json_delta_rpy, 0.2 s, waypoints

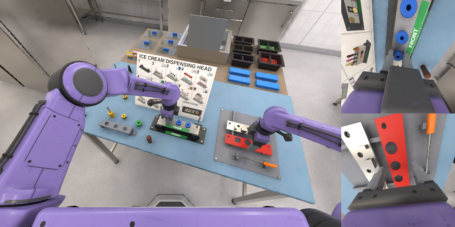R 410 -387 47, 0 0 -100, -95 30 0, 72. L 529 5 57, 0 0 -100, -96 30 0, 27. Base. Head 0 55. Camera 122 0 694, 58 0 -82, 0 -100 0

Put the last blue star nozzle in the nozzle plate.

{"right": {"position": {"x": -0.3, "y": -0.5, "z": -21.4}, "rotation": {"roll": -0.3, "pitch": 0.0, "yaw": -0.1}, "grip": 0.78}, "left": {"position": {"x": 0.0, "y": 0.7, "z": -1.6}, "rotation": {"roll": 0.1, "pitch": 0.0, "yaw": 0.0}, "grip": 0.41}, "base": {"forward": 0.5, "left": 0.0, "turn_left": 0.0}, "head": {"pan": 0.0, "tilt": -0.2}}
